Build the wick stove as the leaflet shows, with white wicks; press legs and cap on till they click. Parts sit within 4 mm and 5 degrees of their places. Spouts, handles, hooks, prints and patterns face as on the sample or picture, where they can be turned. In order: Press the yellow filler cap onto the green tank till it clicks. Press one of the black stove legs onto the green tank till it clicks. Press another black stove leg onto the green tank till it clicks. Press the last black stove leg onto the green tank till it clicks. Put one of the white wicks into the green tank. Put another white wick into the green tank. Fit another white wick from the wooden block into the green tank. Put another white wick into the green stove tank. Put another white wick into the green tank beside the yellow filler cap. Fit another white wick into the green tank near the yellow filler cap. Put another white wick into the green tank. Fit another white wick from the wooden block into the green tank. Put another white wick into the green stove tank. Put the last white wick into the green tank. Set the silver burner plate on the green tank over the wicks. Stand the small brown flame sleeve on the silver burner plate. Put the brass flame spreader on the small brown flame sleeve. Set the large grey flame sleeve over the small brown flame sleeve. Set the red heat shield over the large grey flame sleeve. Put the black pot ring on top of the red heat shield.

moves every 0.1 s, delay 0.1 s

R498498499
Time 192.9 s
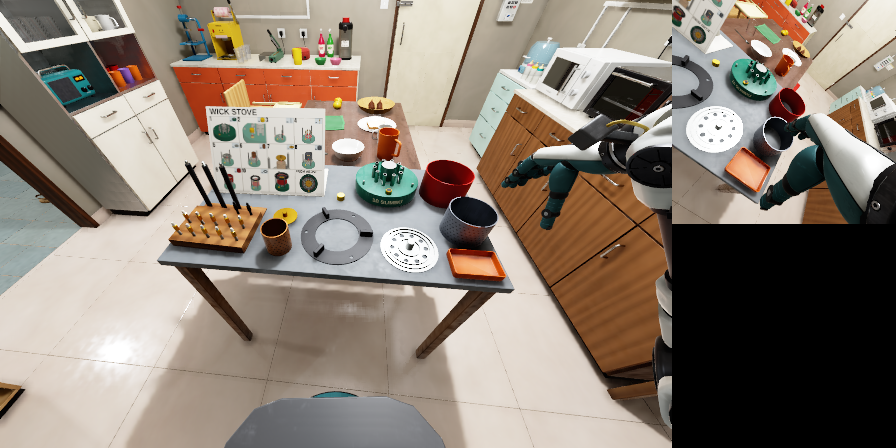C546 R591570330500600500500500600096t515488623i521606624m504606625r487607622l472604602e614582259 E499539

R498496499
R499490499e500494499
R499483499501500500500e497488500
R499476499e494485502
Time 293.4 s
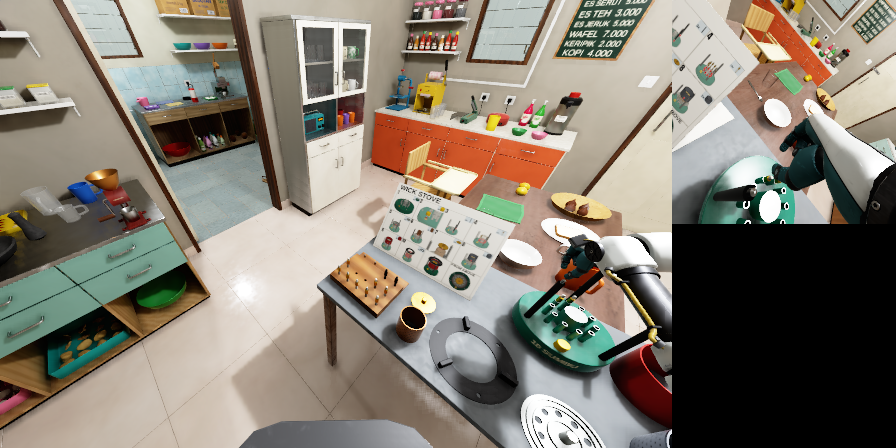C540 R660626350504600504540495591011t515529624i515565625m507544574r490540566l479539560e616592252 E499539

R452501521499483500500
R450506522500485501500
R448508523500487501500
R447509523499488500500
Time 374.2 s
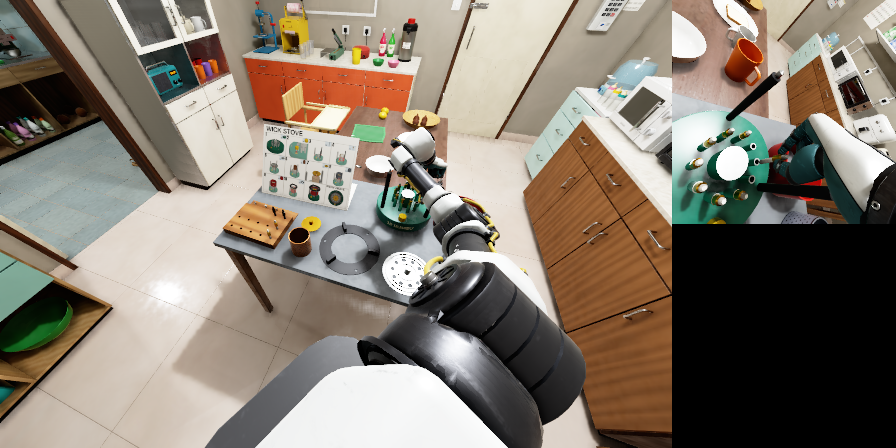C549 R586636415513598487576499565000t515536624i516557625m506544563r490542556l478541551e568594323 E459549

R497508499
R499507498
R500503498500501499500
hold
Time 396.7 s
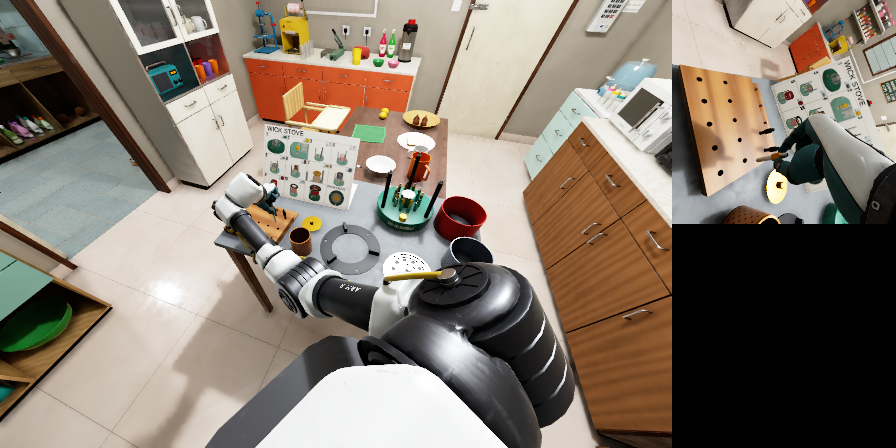C549 R444645392528596508473499596000t515537624i516559625m507544565r490541558l479540552e485610301 E459549

Rm500501498r499501499l500501499
hold
hold
Rr500502499 B498498495
B491493482
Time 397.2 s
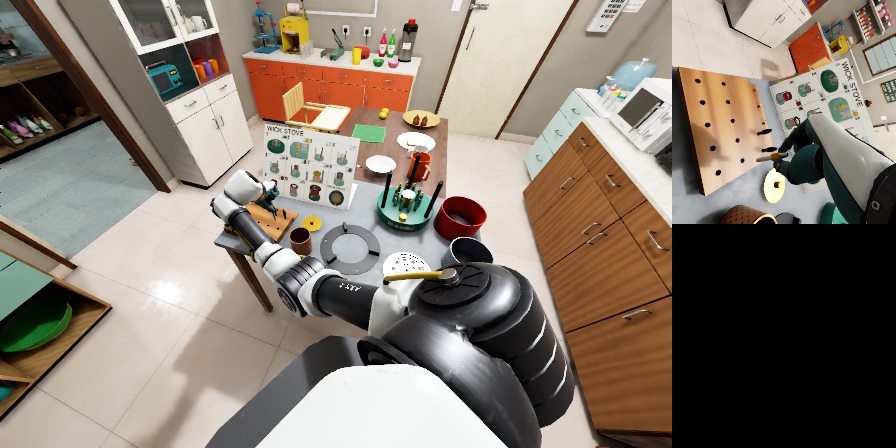C549 R444644392528596508473500596000t515537624i516559625m507545562r490542556l478542551e484610301 E459549

B481486465
B472480449
B468476441
B467476440
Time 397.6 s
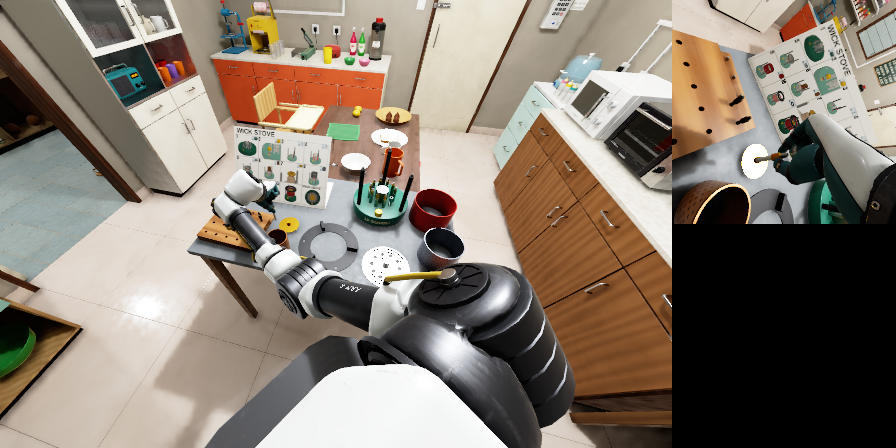C549 R446644391528596508473500596000t515537624i516559625m507545562r490543556l478542551e483610300 E459549

B471479448
B479485461
B489492479
hold
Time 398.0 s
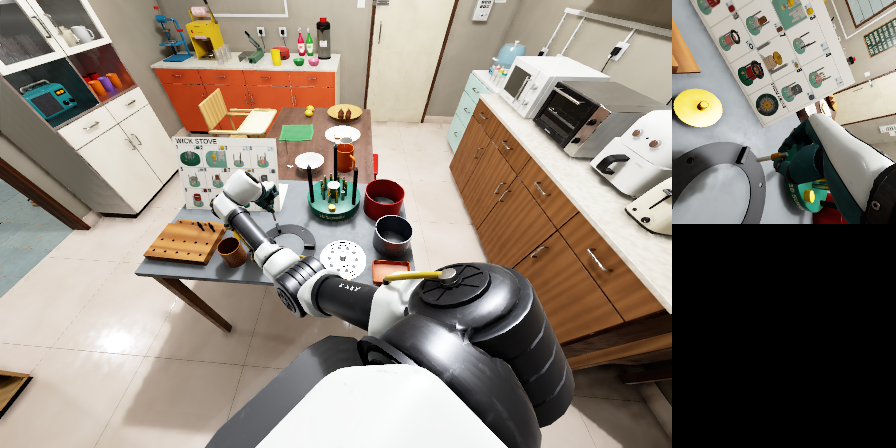C549 R443643391527596508473499596000t515537624i516559625m507545562r490543556l478542551e480610301 E459549

hold
hold
hold
hold
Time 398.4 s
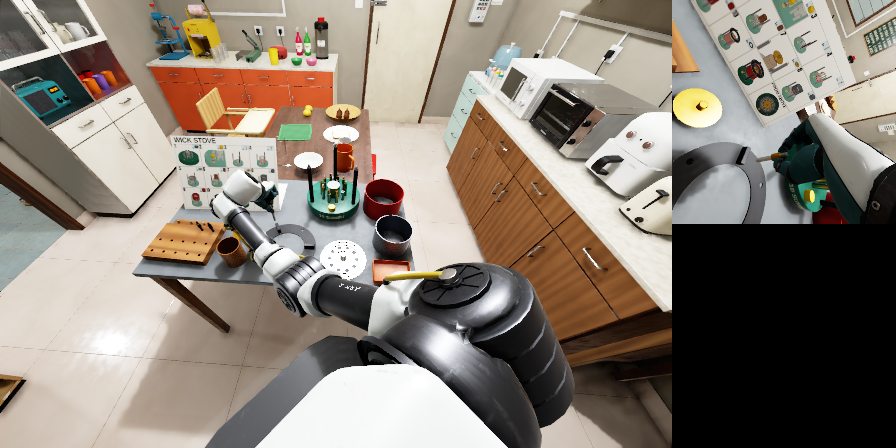C549 R445644392528596508473500596000t515537624i516559625m507545562r490543556l478542551e485610301 E459549

hold
hold
hold
hold
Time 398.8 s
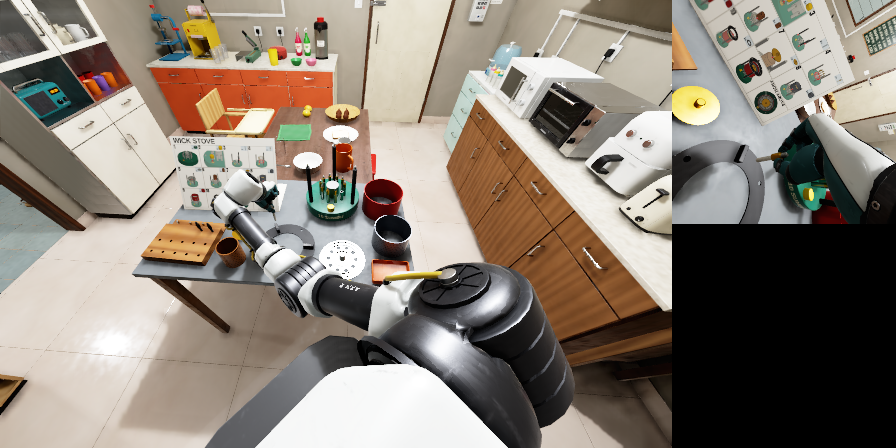C549 R444644392528596508473500596000t515537624i516559625m507545562r490543556l478542551e484610301 E459549

R499498499
R503497499
R511495501
R522493503500501500500
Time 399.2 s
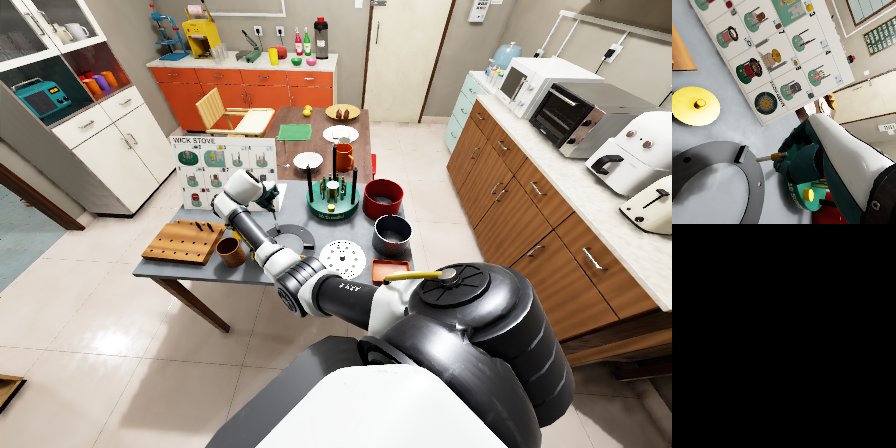C549 R445643392528596508473500596000t515537624i516559625m507545562r490543556l478542551e485610301 E459549

R535489506500503500500
R544486508500503500500
R549485510500503500500
R550484511500503500500
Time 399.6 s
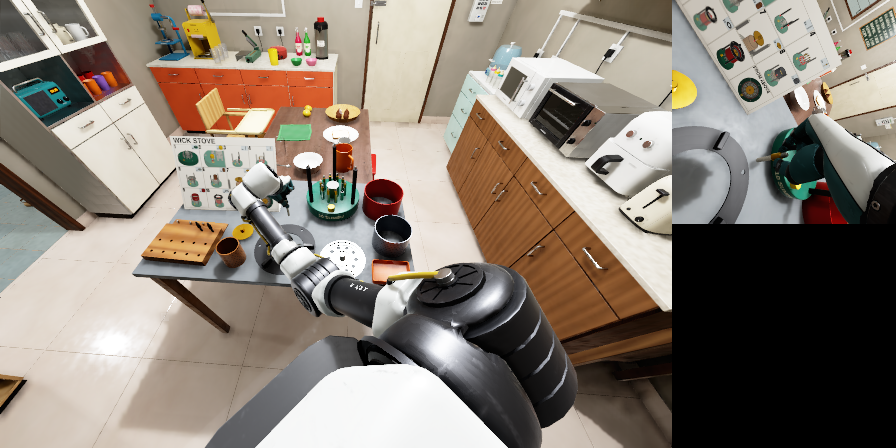C549 R460639395528596507476500597000t515537624i516559625m507545562r490543556l478542551e492614303 E459549

R549483514500504499500
R547484518500504499500t502510497i501489497
R544484522500504500500
R542484525500503500500
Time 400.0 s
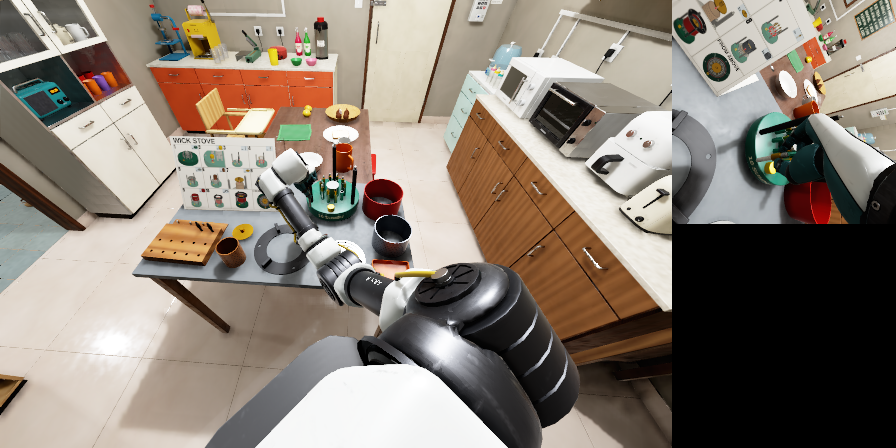C549 R480634401529596506481500598000t516537624i516559625m507545562r490543556l478542551e505616309 E459549

R540483530500503500500
R538484532500503499500
R536485534500504499500
R534490533500505500500
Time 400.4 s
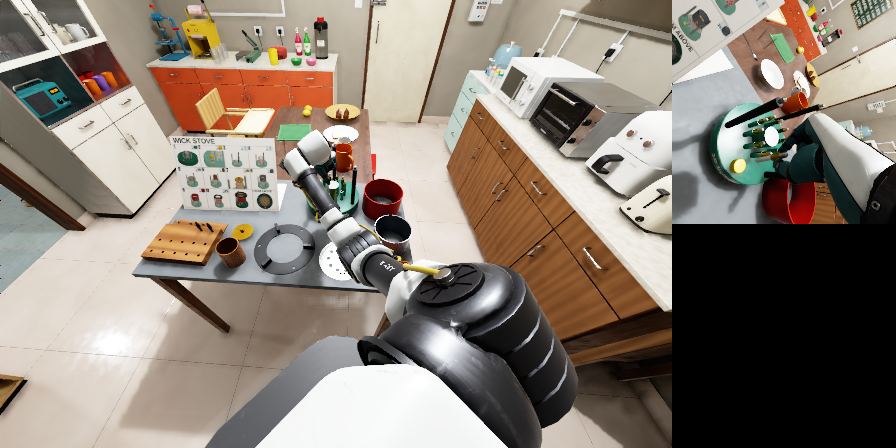C549 R496628414529596504485500599000t516537624i516559626m507545562r490543556l478542551e515611319 E459549

R529503529
R522516522501502500500
R512522512
R505519503
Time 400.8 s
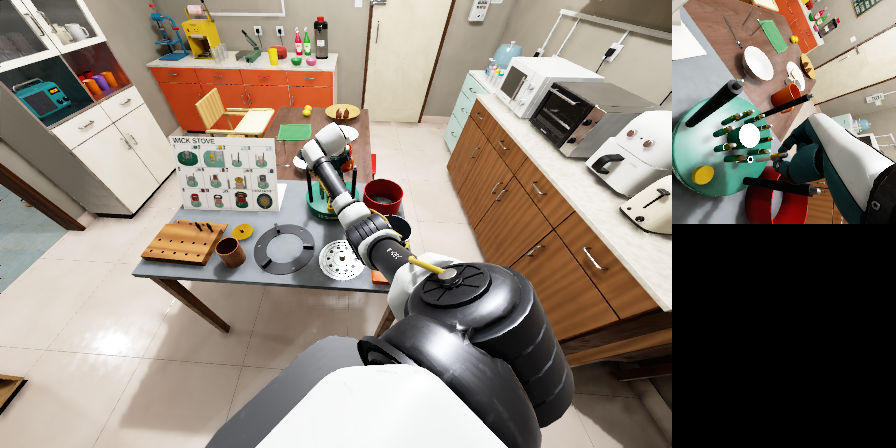C549 R507631425529596502490501600000t516537624i516559626m507545562r490543556l478542551e520604326 E459549

R501511499
hold
hold
R499498497501500500500
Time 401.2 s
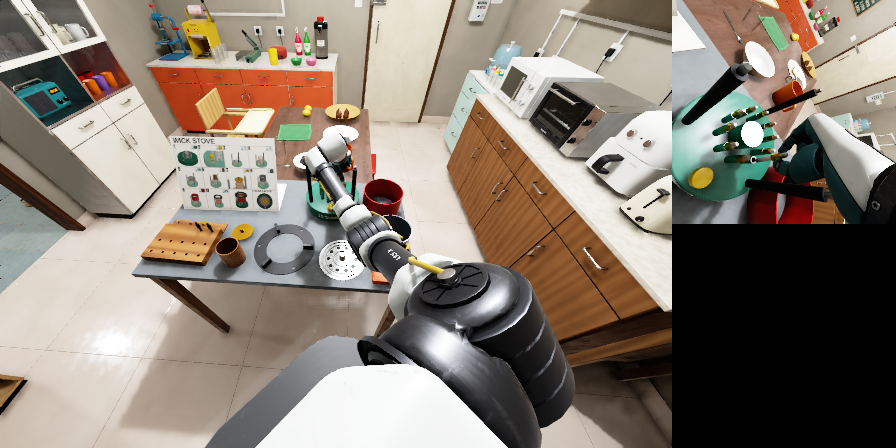C549 R508636426529596503490500600000t516537624i516559626m507545562r490543556l478542551e521605326 E459549

R500501495505500501500
R500504493509500502500
R501506494508500501500
R500506496
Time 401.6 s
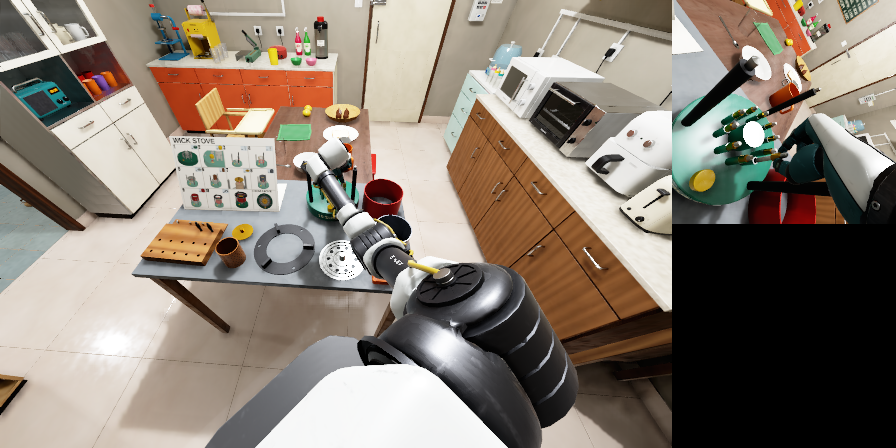C549 R508637425528595511490492599000t516537624i516559626m507545562r490543556l478542551e523609323 E459549

hold
hold
hold
hold
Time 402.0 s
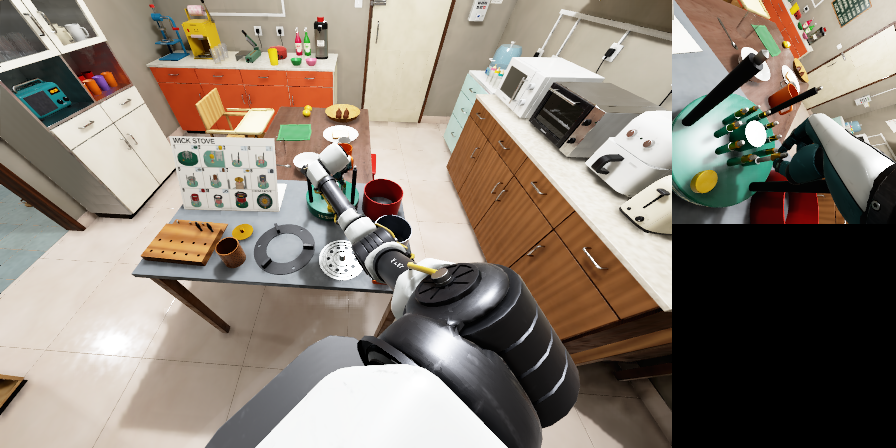C549 R508639425528595512490490599000t516537624i516559626m507545562r490543556l478542551e524611321 E459549

Rt500510497i502489496
hold
R501499499
hold
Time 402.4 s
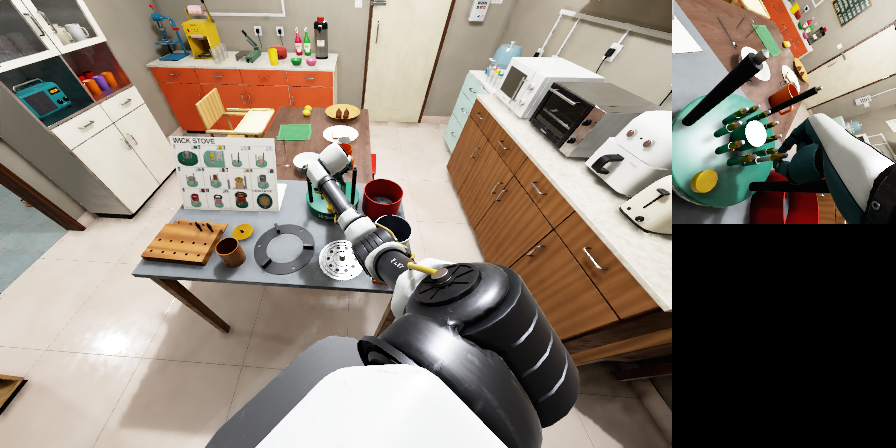C549 R508639425528595512490490599000t516536624i516558625m507545562r490543556l478542551e524611321 E459549

hold
hold
R500506498
R500513498
R500520498
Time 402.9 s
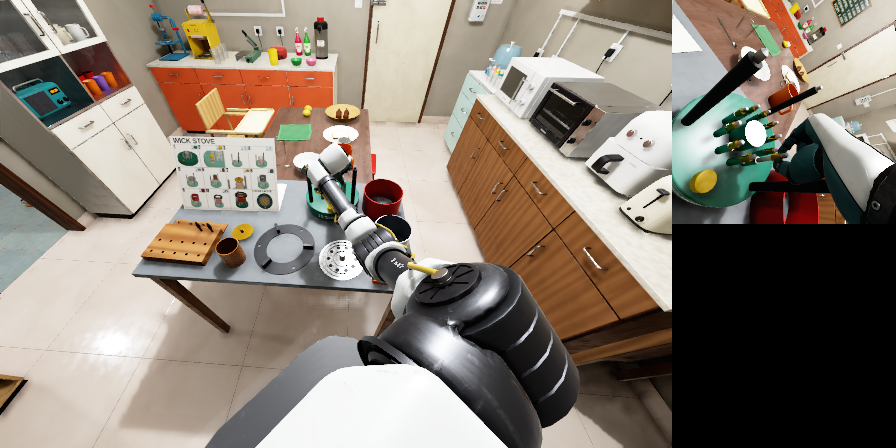C549 R508640425528595512490490599000t515537624i516558625m507545562r490543556l478542551e524611321 E459549

R500524498
R500524498
R500520498
R499512498
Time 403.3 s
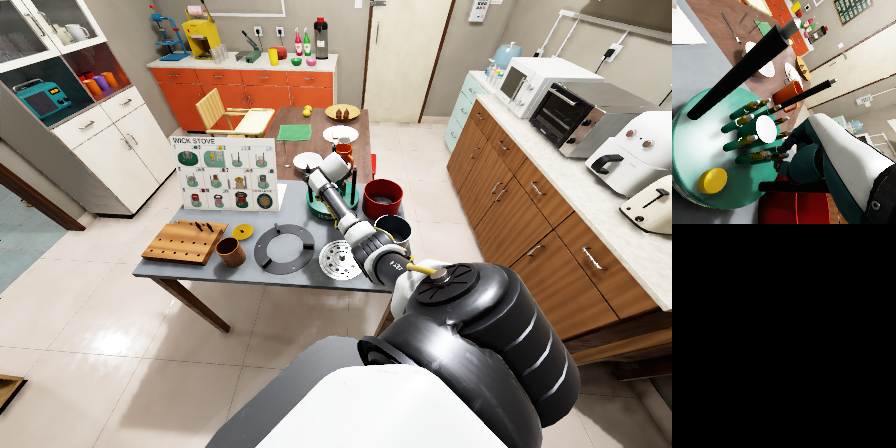C549 R508648425528595512490490599000t515537624i516558625m507545562r490543556l478542551e524612320 E459549

R499505498t501508498i501492497
R500501498t501503499i500497499
R500497498t501499500i500501500
Rt501496500i500503500
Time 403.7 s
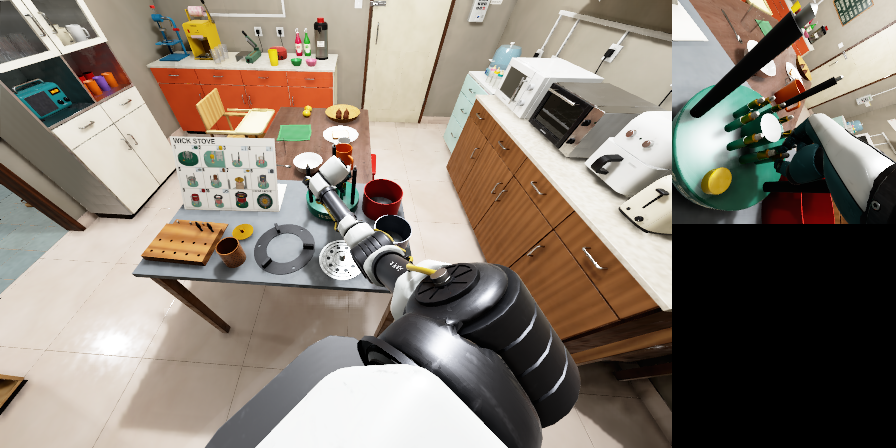C549 R508650425528595513490490599000t514537624i516559625m507545562r490543556l478542551e524612320 E459549

Rt500494500i500504500
Rt500493500i499505500m500499505r500498504l500499504
Rt500496500i499503500m500499504l500499503
Rm500499507r500498507l501498506
